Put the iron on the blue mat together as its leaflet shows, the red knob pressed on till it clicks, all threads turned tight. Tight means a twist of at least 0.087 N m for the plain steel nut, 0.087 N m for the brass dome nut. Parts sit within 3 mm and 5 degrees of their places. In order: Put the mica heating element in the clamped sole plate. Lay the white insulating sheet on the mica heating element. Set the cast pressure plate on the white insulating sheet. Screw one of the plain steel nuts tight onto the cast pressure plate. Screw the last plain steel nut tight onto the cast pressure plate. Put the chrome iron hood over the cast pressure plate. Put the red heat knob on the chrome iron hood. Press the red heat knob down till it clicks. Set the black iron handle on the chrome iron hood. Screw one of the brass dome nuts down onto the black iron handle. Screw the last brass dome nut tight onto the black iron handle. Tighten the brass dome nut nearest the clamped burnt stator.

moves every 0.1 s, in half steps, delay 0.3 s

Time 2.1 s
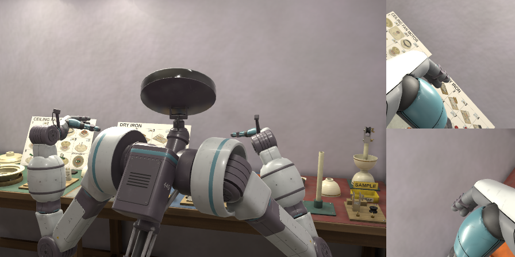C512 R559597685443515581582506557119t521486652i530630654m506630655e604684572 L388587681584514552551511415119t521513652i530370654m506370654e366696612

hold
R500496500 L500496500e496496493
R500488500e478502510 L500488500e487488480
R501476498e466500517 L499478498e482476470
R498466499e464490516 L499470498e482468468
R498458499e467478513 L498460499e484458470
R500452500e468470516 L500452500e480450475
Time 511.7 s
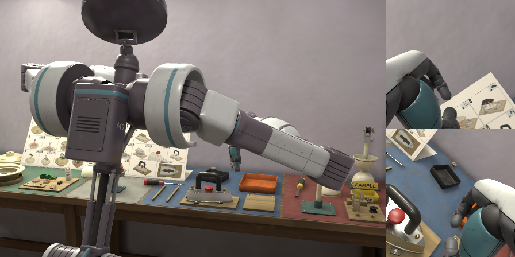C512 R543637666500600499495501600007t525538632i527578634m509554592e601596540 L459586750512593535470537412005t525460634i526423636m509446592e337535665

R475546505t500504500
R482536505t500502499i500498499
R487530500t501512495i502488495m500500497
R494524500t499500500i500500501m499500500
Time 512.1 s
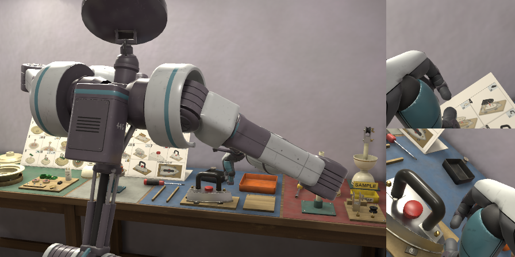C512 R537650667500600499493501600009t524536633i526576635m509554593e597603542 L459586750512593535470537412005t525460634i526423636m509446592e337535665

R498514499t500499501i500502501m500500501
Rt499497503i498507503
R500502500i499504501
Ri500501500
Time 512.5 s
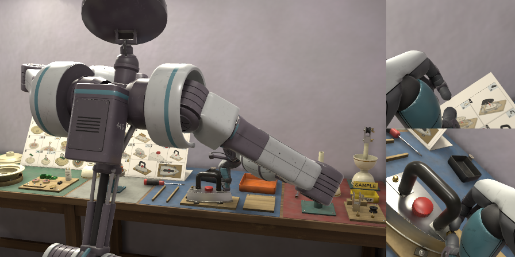C512 R534656668500600499493501600001t524542631i527571633m508554592e596606542 L459586750512593535470537412005t525460634i526423636m509446592e337535665

hold
hold
R499498502
hold
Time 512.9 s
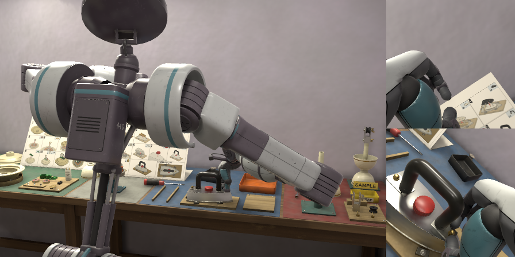C512 R534656667500600499493501600005t524540633i527576635m509554593e596606542 L459586750512593535470537412005t525460634i526423636m509446592e337535665

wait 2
R500500500502502501500t501501499m500500499
R500500500502504501500t501505498i501496499m500500498
R500502500500502500500t500503500i500497500m500500499
R499504502500498500500t500504501i500496501e503492503
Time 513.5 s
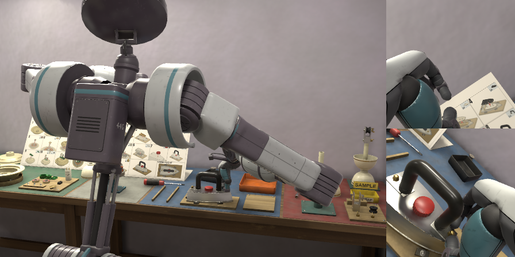C512 R534656668500600500494500600005t524540633i527576635m509554593e595606542 L459586750512593535470537412005t525460634i526423636m509446592e337535665

Ri500496501m500500501e503494503
R502500501500502500500t500503500i501496500
Rt500499500i501495500
Rt500502499i500497499
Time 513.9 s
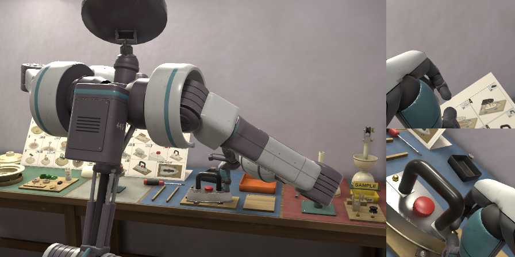C512 R534657668500600500494500600000t524544634i527571636m509554592e596605542 L459586750512593535470537412005t525460634i526423636m509446592e337535665

Rt501513493i502487492m500500497
Rt502512494i502490493m500499496
Rt501512494i502489493
Rt502513494i503488493m500500496
hold
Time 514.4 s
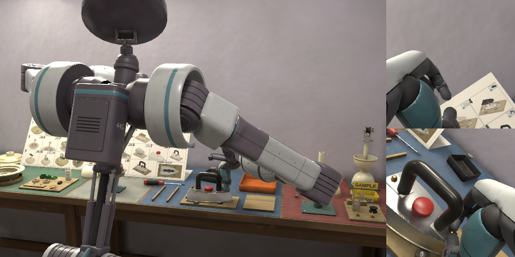C512 R534657668500600500495500600000t524545633i527569636m509554591e596606542 L459586750512593535470537412005t525460634i526423636m509446592e337535665

Ri503487492m500500497
Rt501514493i501486492m500500497
hold
Rt501515492i500485491
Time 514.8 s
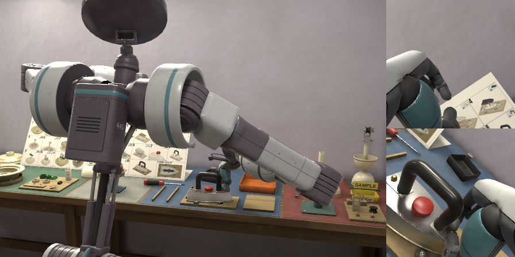C512 R535656668500600500495500600000t525546633i530570636m509554587e596606542 L459586750512593535470537412005t525460634i526423636m509446592e337535665

hold
Rt502516491i501484490
hold
hold
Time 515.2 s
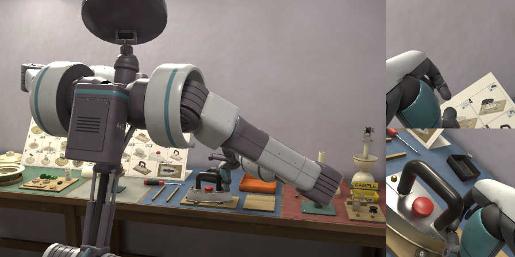C512 R535656668500600500496500600000t525546633i532569636m509554584e596606542 L459586750512593535470537412005t525460634i526423636m509446592e337535665

Rt504517490i502483489
hold
Rt505518490i503482489m500501499
Rt505519489i504482488
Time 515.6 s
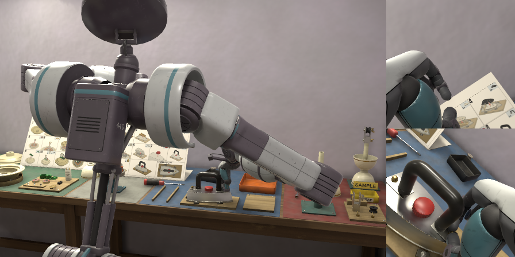C512 R534656668500600500495500600000t523546633i528570636m509554584e596606542 L459586750512593535470537412005t525460634i526423636m509446592e337535665

hold
Rt505520488i504481487m500500499
R502502499500502500500
R502502499500510500500
R503502497500518500500t506522487i505479486
R503502497500522500500
